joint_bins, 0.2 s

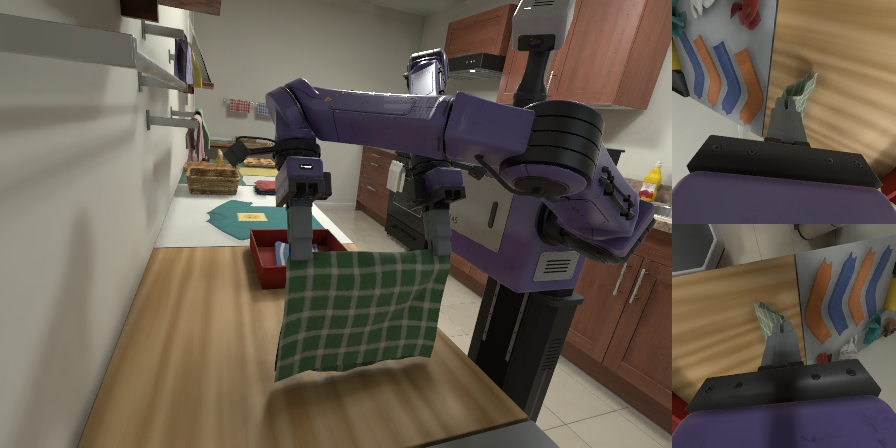R joints 157 -7 56 99 16 -46 61, 344 184 205, -1 47 -89, -1 89 47, 2. L joints 117 19 70 70 -28 -141 -82, 575 188 207, 0 47 -88, 1 -88 -47, 2. Torso joints 646. Base. Camera 690 623 393, -33 -90 -30, -94 31 11

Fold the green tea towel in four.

126 132 125 138 125 137 121 3 124 124 128 128 124 134 129 0 128 128 128 128
